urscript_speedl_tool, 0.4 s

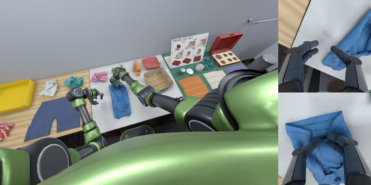R -223 853 479, 0 100 0, 98 0 20, 13, tips 0 -15 146, 12 15 146, -12 15 147. L -341 751 291, 0 100 0, 70 0 71, 32, tips 0 25 145, 12 -24 147, -12 -24 147. Base. Camera 1658, 0 90 44, 100 0 0

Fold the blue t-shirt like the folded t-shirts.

speedl(in_tool([-0.001, 0.013, 0.000, 0.00, 0.00, 0.00]), a=5) # right
rq_move(255) # right
set_thumb([0.000, 0.019, 0.000]) # right
set_index([0.000, -0.015, 0.000]) # right
set_middle([0.000, -0.018, 0.000]) # right
speedl(in_tool([0.000, 0.000, 0.000, 0.00, 0.00, 0.00]), a=5) # left
rq_move(191) # left
set_thumb([0.000, 0.000, 0.000]) # left
set_index([0.000, 0.000, 0.000]) # left
set_middle([0.000, 0.000, 0.000]) # left
set_base([0.000, 0.000, 0.000])
